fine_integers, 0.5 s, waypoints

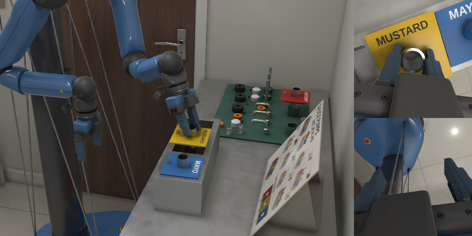R 163 -214 92, 0 0 -100, -1 -100 0, 94. L 484 -119 183, 39 -16 -90, -38 -93 0, 35. Base. Camera 892 -1373 925, -30 83 -47, 94 35 1
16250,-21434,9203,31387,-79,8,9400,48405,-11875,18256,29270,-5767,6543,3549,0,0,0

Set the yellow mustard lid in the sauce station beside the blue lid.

16222,-21467,9191,31391,-79,11,9400,48390,-11792,17429,29267,-5781,6543,0,0,-7,-2
